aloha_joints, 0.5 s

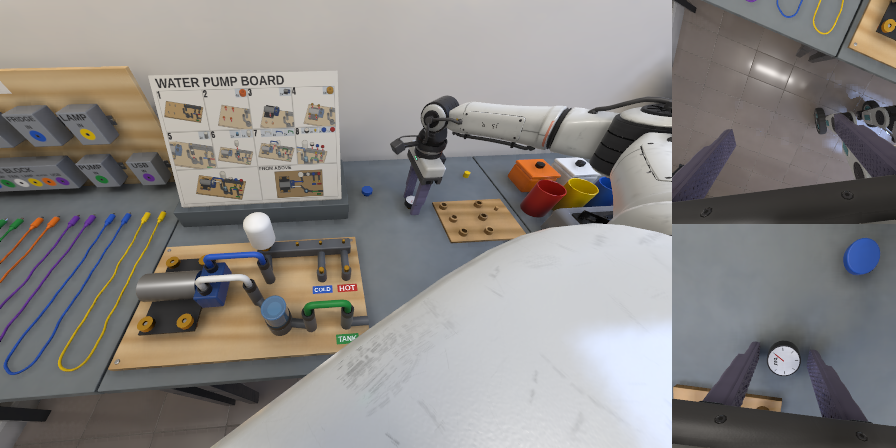R joints 73 76 -85 84 -93 78 -52, 433 -514 19, -1 0 -100, 87 -50 0, 61. L joints 141 85 -112 112 -74 114 -150, 330 430 270, 0 0 -100, 0 -100 0, 128. Torso joints 394. Base. Head -34 49. Camera 135 -44 510, 54 -37 -76, -56 -83 0
[2.462, 1.482, -1.963, 1.957, -1.300, 1.997, -2.622, 1.00, 1.270, 1.324, -1.485, 1.468, -1.623, 1.364, -0.903, 0.48, 0.394, 0.000, 0.000, 0.000, -0.595, 0.856]

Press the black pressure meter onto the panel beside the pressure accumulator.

[2.462, 1.482, -1.963, 1.958, -1.300, 1.997, -2.622, 1.00, 1.271, 1.324, -1.484, 1.469, -1.624, 1.365, -0.902, 0.22, 0.394, 0.000, 0.000, 0.000, -0.594, 0.856]
